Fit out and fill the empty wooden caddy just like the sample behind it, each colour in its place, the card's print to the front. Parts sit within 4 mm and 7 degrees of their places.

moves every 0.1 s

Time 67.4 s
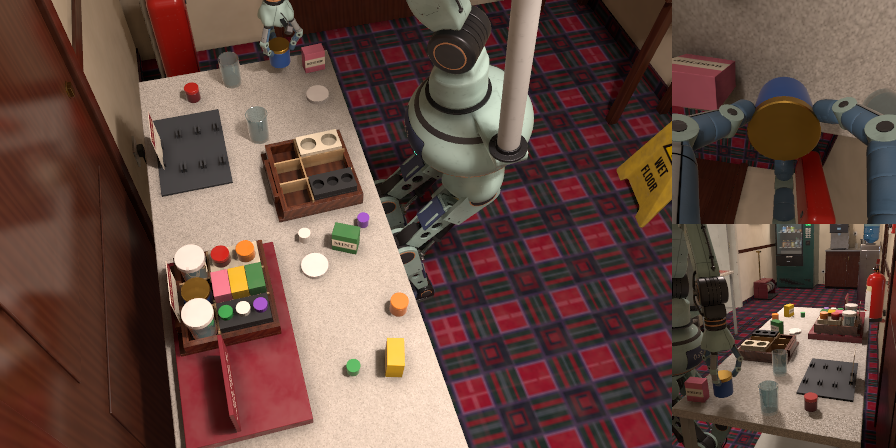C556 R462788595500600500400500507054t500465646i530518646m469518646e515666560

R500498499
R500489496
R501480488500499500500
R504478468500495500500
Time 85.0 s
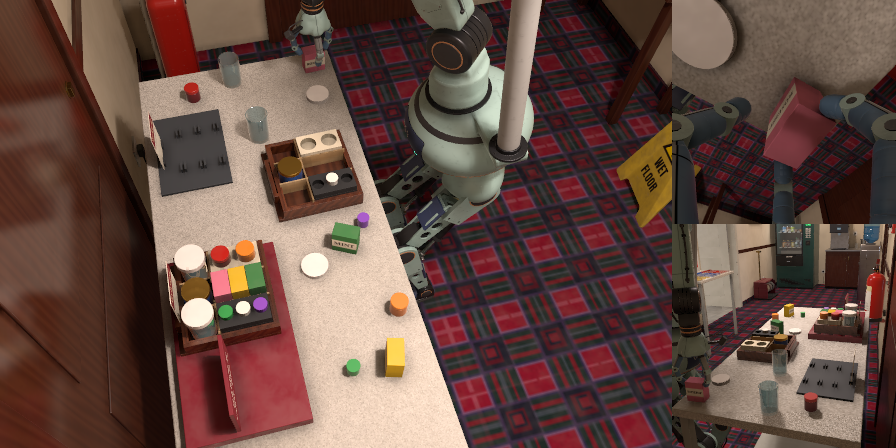C556 R486796596500600500471500596064t500463646i536520647m464520647e522662562

Rt500511500
Rt500511501
Rt500511500m500501500
Rt500512500
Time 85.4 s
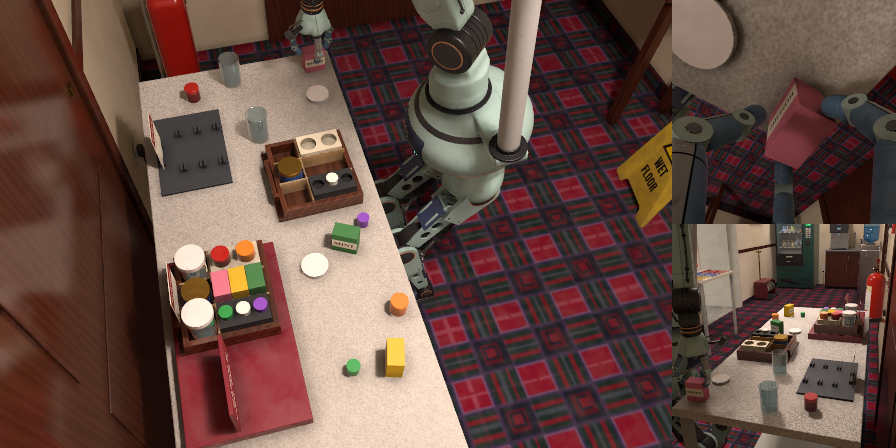C556 R486796596500600500471500596057t500477647i537521647m462521647e522662562

Rt500510500i499499500
Rt500501499i494497499m505497499
Rt500501497i489494498m511494498
Rt500504495i485491496m515491496
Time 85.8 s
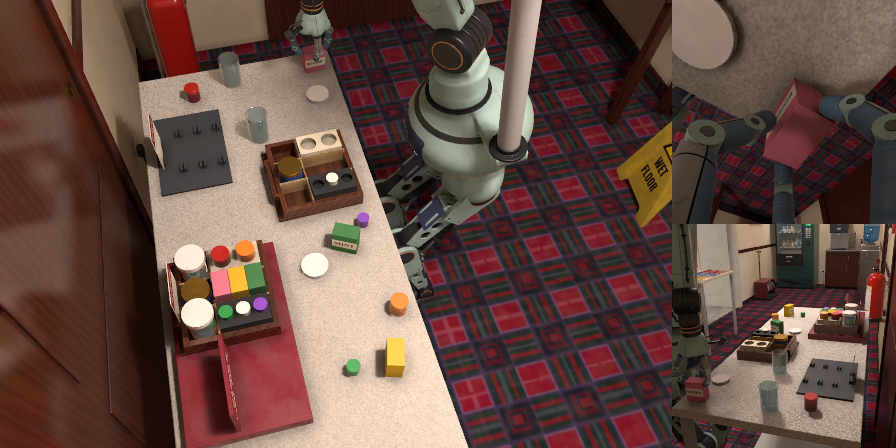C556 R486796596500600500471500596050t500484646i535520647m464520646e522662562

hold
Rm514495497
Rt500502499i486496497
R500498500
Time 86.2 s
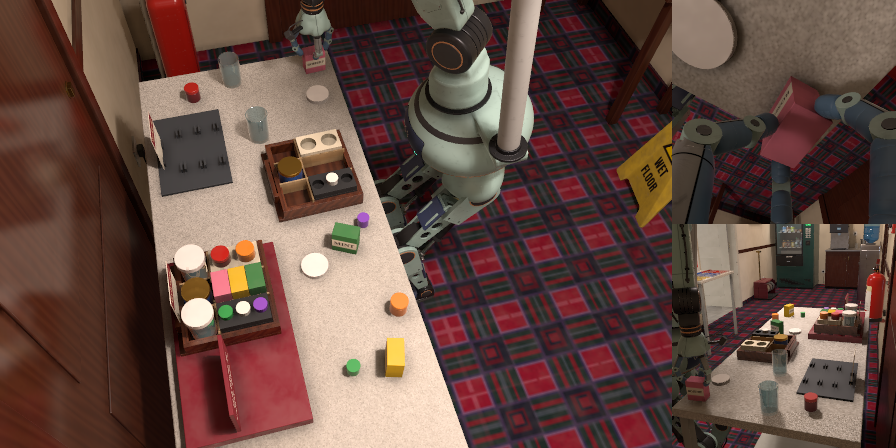C556 R487796596500600500471500596045t500486643i535516646m465517646e522662562

R500489500
R500479500
R500477500
R500480500
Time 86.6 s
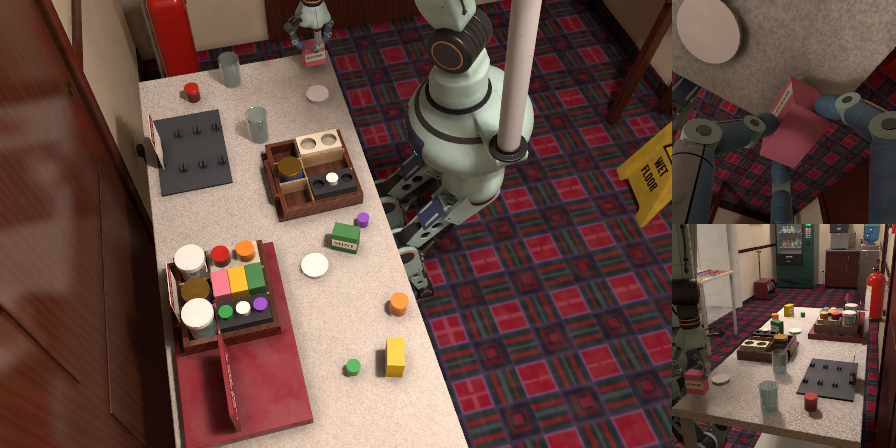C556 R487789596500600500471500596045t500486643i535516646m465517646e526659559

R500488500500499500500i486497497
hold
hold
hold
